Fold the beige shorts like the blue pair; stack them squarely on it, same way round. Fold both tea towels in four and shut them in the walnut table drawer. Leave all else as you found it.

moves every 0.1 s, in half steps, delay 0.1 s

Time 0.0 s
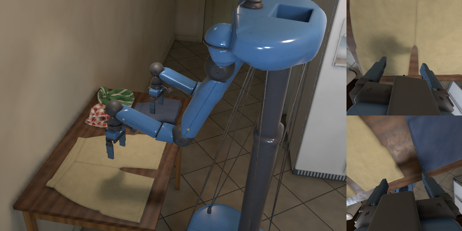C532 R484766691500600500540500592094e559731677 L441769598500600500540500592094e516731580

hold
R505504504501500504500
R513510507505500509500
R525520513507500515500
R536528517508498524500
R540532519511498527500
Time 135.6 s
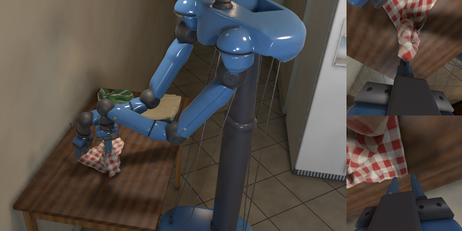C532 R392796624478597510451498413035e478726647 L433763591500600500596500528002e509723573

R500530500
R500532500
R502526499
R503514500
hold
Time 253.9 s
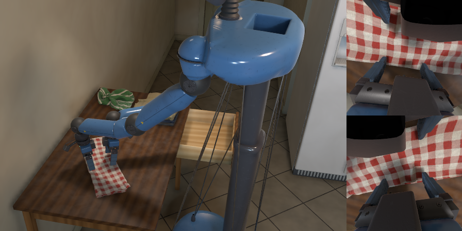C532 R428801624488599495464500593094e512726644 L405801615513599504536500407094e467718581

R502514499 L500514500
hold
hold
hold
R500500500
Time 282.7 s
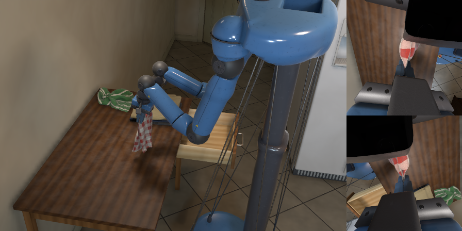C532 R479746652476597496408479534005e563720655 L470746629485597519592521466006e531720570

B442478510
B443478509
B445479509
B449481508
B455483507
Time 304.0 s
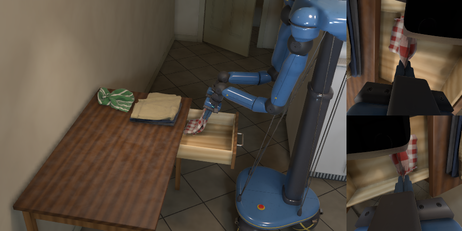C532 R561804755465593498408465517005e661746766 L556804728468594515593534483006e638745670

R528518496500500497500 L526518495499500498500
R535522496499500496500 L534524494499500496500
R536526495499500496500 L536526495499500496500
R535528493499500496500 L535528493499500496500
R534528494499500496500 L534528494499500496500
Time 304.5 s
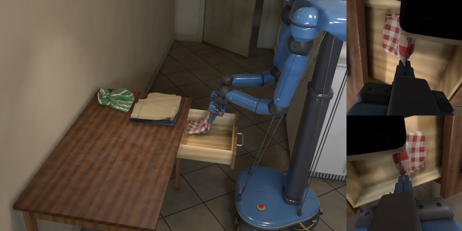C532 R569809754468595497406469517005e666746767 L564809726471595514594531483006e642746667

R534530494499500493500 L534528494498500494500
R534530494498500491500 L534530494499500493500
R532530495498500491500 L534530494500500490500
R532532495498500491500 L534532494498500491500
R532532495498498491500 L531532494498500491500
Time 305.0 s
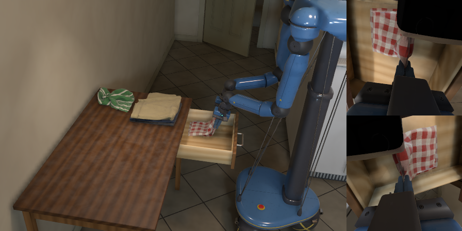C532 R579819752475597496405476518005e670746767 L574819724478597513595524483006e645746665

R526526495499498493500 L525524496499500493500
R518516496501500494500 L516516498501500494500
R509508498 L509510498
R503502500499500498500 L502502499499500498500
hold
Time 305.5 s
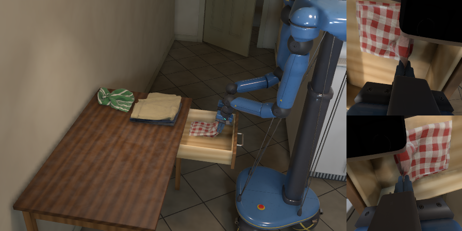C532 R584824751480598495403481518005e672746767 L579824723483598512597519483006e646746664

hold
hold
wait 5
R500500500
R502504499500500497500 L504504499
R504508499 L507508499500500497500
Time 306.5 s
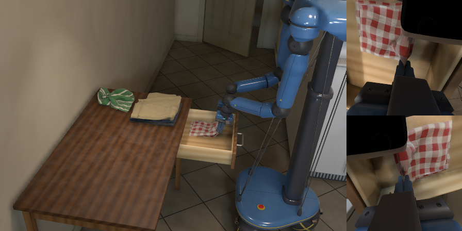C532 R584824751480598495403482518005e672746767 L579824723483598511597519483006e646746664

R507510499500500497500 L507510499
R507510499499500496500 L504510499500500497500
R507508499 L506510498499500496500
R507508499500498497500 L507508499
R507510499499498496500 L507508499500500497500
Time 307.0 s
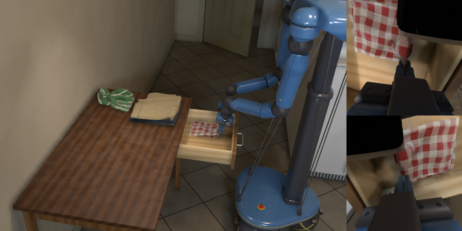C532 R585827750483598495403484518005e671746767 L581827723486598511597516483006e645746665

R506510498499500496500 L506508498500500497500
R507510499 L506508498499500496500
R507508499500500497500 L507510499
R509508498499500496500 L507510499500500497500
R506510498499500496500 L507508499500500497500
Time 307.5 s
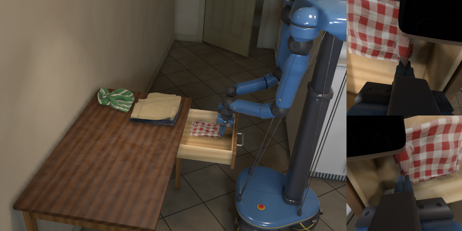C532 R587829750486599494402487518005e670746767 L582830723489599511598513482006e645746665

R507510499 L506508498499500496500
R506508501500500497500 L506508498
R504504499
hold
L500500500
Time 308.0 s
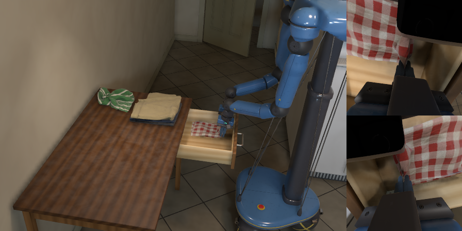C532 R588831750488599494402489518005e669746767 L584831723491599510598511482006e644746666

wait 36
R500500500500500500521 L500500500500500500520
hold
hold
hold
hold
hold
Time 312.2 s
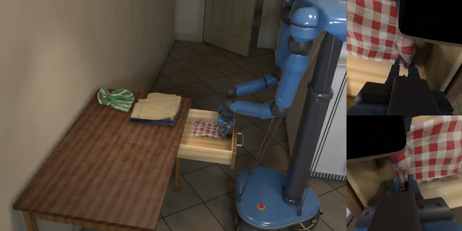C532 R589831750488599494402489518026e669746767 L584832723491599510598511482026e644746666

hold
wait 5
R503490500498500501500 L503490500
R504480499 L504478499
R513472497 L513470497
R520464497 L520466497
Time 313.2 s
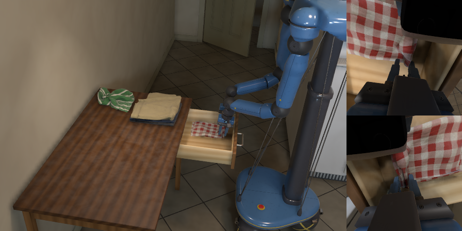C532 R589829750488599493402489518026e671746767 L584828723491599511598511482026e645746665

R519460498 L518462496
R512460499499500498500 L512460499
R504460499 L503458500
R500458500 L500456500
R497456500 L500456500
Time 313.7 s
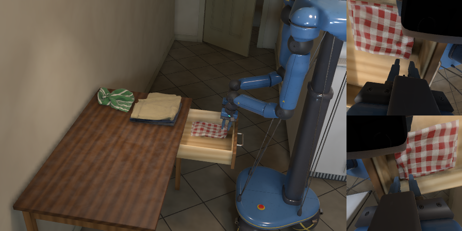C532 R593817749488599493402490518026e677746769 L588817722491599511598511482026e649746661

R498454501 L500456500
R498456501501500502500 L497456500
R496458501 L494456499
R492458503 L492458499500500503500
R488456504500500503500 L488458501
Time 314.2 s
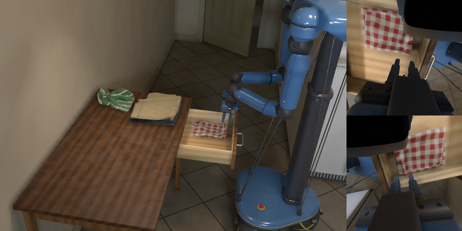C532 R592805749487599493402489518026e678746769 L587805722491599511598511482026e650746660

R486456505 L487458500
R486458505 L484458499501500502500
R485460507501500502500 L482458499
R483460508 L480460498
R485468507 L483468498498500501500
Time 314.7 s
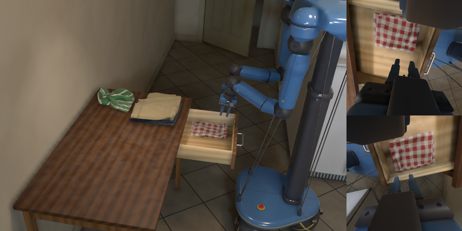C532 R588793751485599494402487518026e675746768 L583793722489599511598513482026e648746662

R488478504498500501500 L489478499
R494488502 L496488501
L500496500501500502500
hold
hold
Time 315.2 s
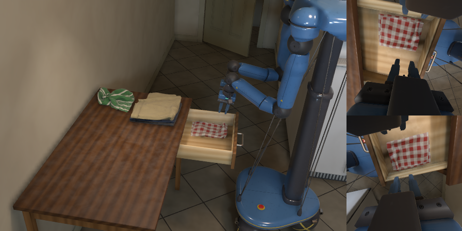C532 R586789752485599493403486518026e672746767 L580789722488599511597514482026e647746663

R498492504498504501534 L489488493500492500508
R496482508497508502500 L476476483502484499500
R494472512495512506500 L463462475502476499500
R489466516492516509500 L455450469502468499500
R489464516491518507500 L453446466502464499500
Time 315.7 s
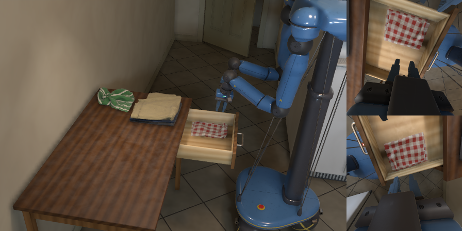C532 R585784754481598491405483525034e673746767 L574782717487599510599514497033e644746665

R491464517491518507500 L453450466502464499500
R489466516491518507500 L453456466502464499500
R490470513491518507500 L454460467502464499500
R490472513491518507500 L457468470502466499500
R490474513491518507500 L458476472502466499500
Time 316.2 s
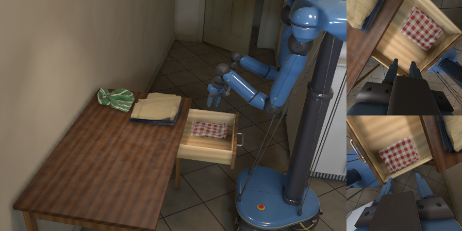C532 R582775759472595486412480543060e674746767 L561770708485599508594512532034e635745669

R489476511492518509500 L458482472502464499500
R489478509492516509500 L459486474502464499500
R490478510491516507500 L460488475502466499500
R490478510491518507500 L460490475502466499500
R490478510491518507500 L460490475503464500500
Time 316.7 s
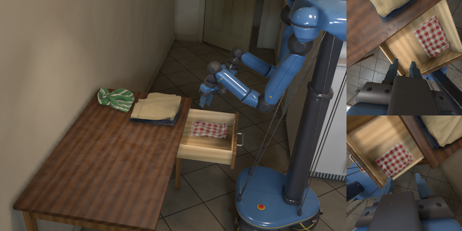C532 R579768762462591483422478559060e675746766 L549765701485599504578509561034e626742671

R492478509491518507500 L460490475503464500500
R492480509491518507500 L463492475502466499500
R489480509492518509500 L463492475502466499500
R489478509492518509500 L463492475502464499500
R492480509491518507500 L462490477502464499500
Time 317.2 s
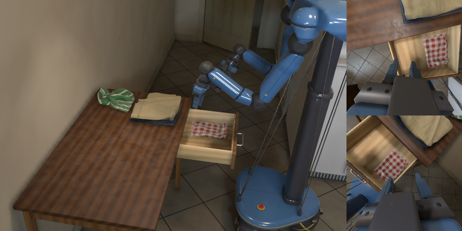C532 R576763764452586483436478574060e676746766 L538763694485599501553507585034e617740671

R492480509491518507500 L463492478503464500500
R490480510491518507500 L464492477503466500500
R490482510491518507500 L464492477502466499500
R491482507493518508500 L466494479502464499500
R491482507492518509500 L467494480502464499500
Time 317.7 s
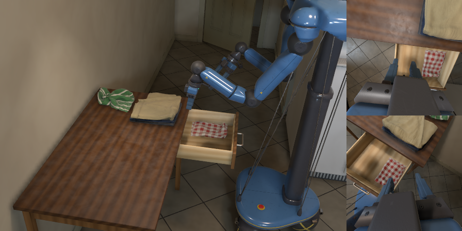C532 R574757767443581485452482586060e678746765 L528761688486599498521505598034e608735671

R493484508491516507500 L467494480502466499500
R493484508491516507500 L467494480503466500500
R491486507491518507500 L468496482503466500500
R491486507491518507500 L468496482502464499500
R492486506492518509500 L468496482502464499500
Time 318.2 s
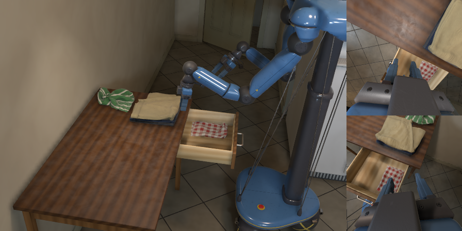C532 R571753769435575489468487594060e679746765 L519760682488599496487502599034e600731670

R492488506492518509500 L469496483503466500500
R492490506491518507500 L471496485503466500500
R492490506491518507500 L471496485502464499500
R492492506491518507500 L472498486502464499500
R494494505491518507500 L473498488503466500500
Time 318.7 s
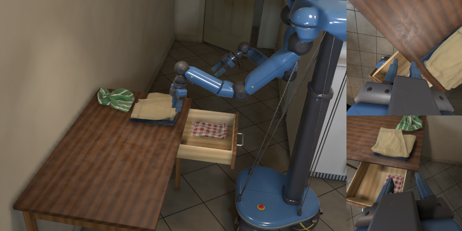C532 R569750771428569495486493599060e682745765 L510759678491599494454501589034e591724670

R494494505492516509500 L474498490503468500500
R494496505493514508500 L480498490502472499500
R497498502495510504500 L487498493502480499500
hold
L497500500500498500500
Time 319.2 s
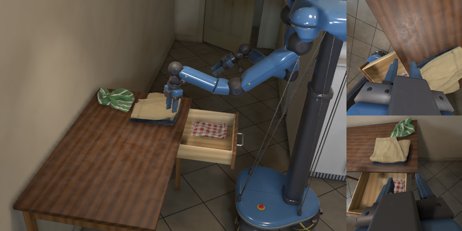C532 R567749772424565500499499600060e684745765 L504759676494600494433500574034e585719669

L500500500
hold
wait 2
B500502499
B499506497
R500500500 B498511494
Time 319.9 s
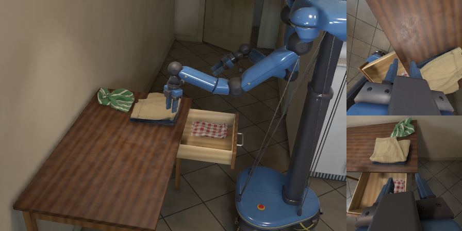C532 R567749772424565500499499600060e684745765 L504759676494600494433500574034e585719669

B497517491
B497524488
B496529485
B495533482
B494538479
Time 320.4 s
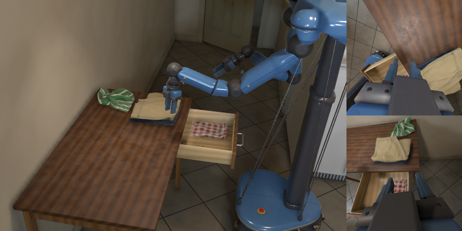C532 R570749766424565503503499600060e686745754 L503759672493600494436500577034e583719662

B494542477
B494545475
B493549474
B493552472
B493554471
